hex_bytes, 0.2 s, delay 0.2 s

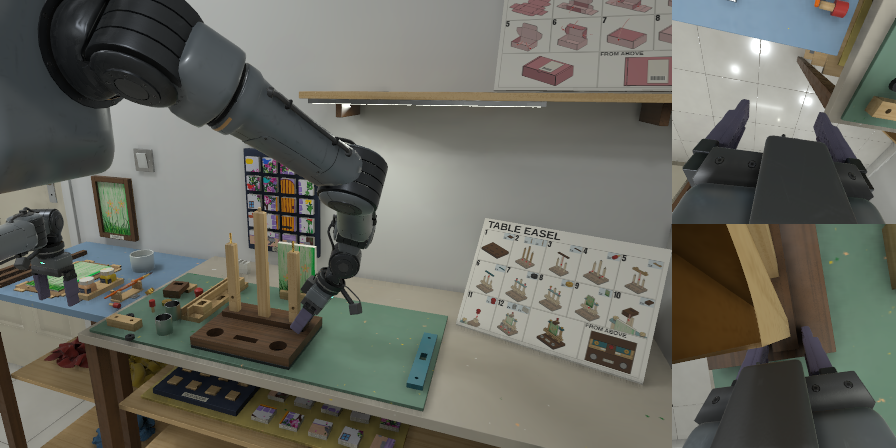R -81 546 989, -50 85 18, 34 0 94, 49. L -739 536 1095, 0 100 0, 94 0 -34, 94. Base. Camera 605, 0 29 96, 100 0 0

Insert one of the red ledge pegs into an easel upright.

7FF7FF6CD8008008007987FA8006DD800800800000800800800
